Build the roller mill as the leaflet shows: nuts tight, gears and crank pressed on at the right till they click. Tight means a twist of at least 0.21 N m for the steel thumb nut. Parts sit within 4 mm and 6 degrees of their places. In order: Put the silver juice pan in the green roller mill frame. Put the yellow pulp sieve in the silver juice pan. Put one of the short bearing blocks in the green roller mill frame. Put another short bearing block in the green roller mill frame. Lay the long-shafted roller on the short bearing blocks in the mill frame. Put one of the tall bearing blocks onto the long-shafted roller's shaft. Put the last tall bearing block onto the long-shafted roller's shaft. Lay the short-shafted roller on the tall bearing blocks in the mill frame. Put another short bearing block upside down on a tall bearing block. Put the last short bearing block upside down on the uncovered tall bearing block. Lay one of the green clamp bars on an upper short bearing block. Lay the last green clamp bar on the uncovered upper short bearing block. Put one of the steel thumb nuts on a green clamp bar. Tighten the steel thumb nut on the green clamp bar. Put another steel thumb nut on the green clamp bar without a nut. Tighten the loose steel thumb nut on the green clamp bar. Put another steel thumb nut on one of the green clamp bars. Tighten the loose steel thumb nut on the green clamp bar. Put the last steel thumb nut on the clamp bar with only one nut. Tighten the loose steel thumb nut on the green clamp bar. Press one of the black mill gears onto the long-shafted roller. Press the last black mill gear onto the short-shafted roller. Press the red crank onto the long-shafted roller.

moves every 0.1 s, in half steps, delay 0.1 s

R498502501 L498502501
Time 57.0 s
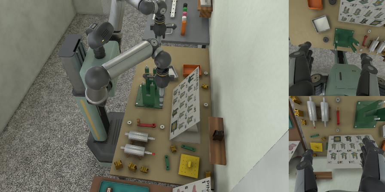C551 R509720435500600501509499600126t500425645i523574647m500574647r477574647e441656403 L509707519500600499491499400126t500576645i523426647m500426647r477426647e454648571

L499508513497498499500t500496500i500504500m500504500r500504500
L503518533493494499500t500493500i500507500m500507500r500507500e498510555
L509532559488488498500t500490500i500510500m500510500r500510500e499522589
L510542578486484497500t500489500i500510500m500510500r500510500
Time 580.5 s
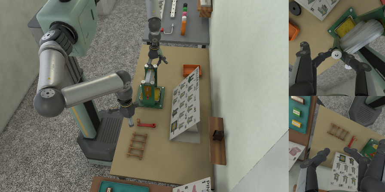C551 R466733401500600500468500595036t500472645i523602629m500526647r477602629e410640361 L503752520500600500432500427027t500523645i523419645m500478647r477418644e495637579

L498502500500394500500t500503499m500498499
L498500500500392500500t500501500i500493496m500499500r500494497
L498500500500392500500t500501500i500486491r500489493
L498502500500390500500i500488492r500486490
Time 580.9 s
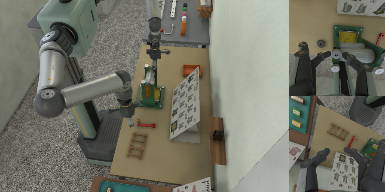C551 R466733401500600500468500595036t500472645i523602629m500526647r477602629e410641361 L503752520500600500505500400030t500525645i523413642m500477647r477412641e495642582

L500502502500390500500i500487490e500516510
L498502502500394500500r500491493
L498502500500394500500i500493494
L498502500500392500500i500493494
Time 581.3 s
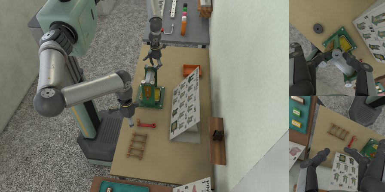C551 R466733401500600500468500595036t500472645i523602629m500526647r477602629e410640361 L503752520500600500577500436031t500525645i523404635m500477647r477406636e494647584

L498500500500394500500r500496497
L498502500500392500500i500494495r500496497e499516504
L498502500500394500500r500496497
L498500500500392500500r500496496
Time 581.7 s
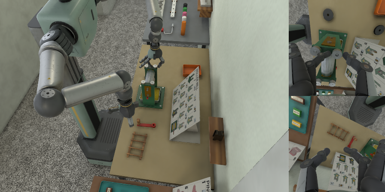C551 R466733401500600500468500595036t500472645i523602629m500526647r477602629e410641361 L503752520500600500599500511031t500525645i523399631m500477647r477402633e494651586

L498500500500392500500r500496496e500498500
L498502502500392500500
L498502500500392500500r500498498e500506498
L496502503500394500500r500495496e501494496
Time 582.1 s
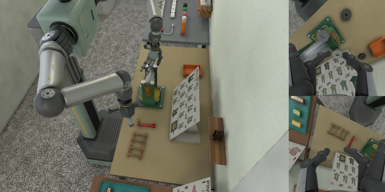C551 R466733401500600500468500595036t500472645i523602629m500526647r477602629e410640361 L503752520500600500560500580031t500525645i523398629m500477647r477403634e494653586

L498500500500392500500e501494496
L498502500500392500500
L498502502500392500500e501498496
L498502502500394500500r500498498e502490498
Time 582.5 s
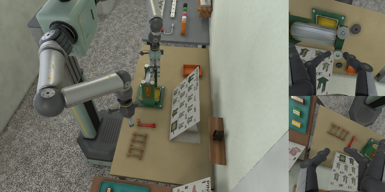C551 R466733401500600500468500595036t500472645i523602629m500526647r477602629e410640361 L503752520500600500483500598031t500525645i523398629m500477647r477399630e494652585

L498500500498392500500
L496500501498392500500e500498500
L498502502500392500500r500498498e502488498
L498500500500400500500
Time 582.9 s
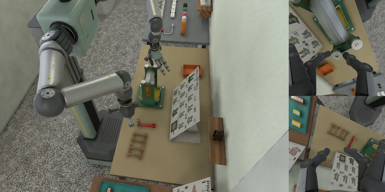C551 R466733401500600500468500595036t500472645i523602629m500526647r477602629e410640361 L503752520501600500416501554031t500525645i523398629m500477647r477399631e494651585

L496500501500438500500r500497497
L498500502500478500500
L498502502
hold
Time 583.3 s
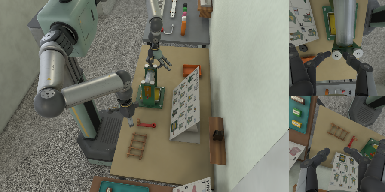C551 R466733401500600500468500595036t500472645i523602629m500526647r477602629e410640361 L503752520500600500404500529031t500525645i523398629m500477647r477399631e494653586

Lt500499500m500502500r500498498
Lt500496500m500505500
L498502502500502500500m500505500
L498502502500504500500t500496500m500505500
L498500500500510500500t500496500m500501500
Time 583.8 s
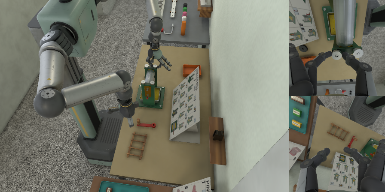C551 R466733401500600500468500595036t500472645i523602629m500526647r477602629e410640361 L503752520500600500405500531024t500522645i523398629m500480647r477400632e494653586

L498500500500544500500t500496499i500501500m500508497r500498498
L498502502500582498500t500491497i500504503m500517494r500501501e503482493
L498502502500600498500t500486494i500506505m500523490r500504503
L498500502500606500500i500506505r500506505
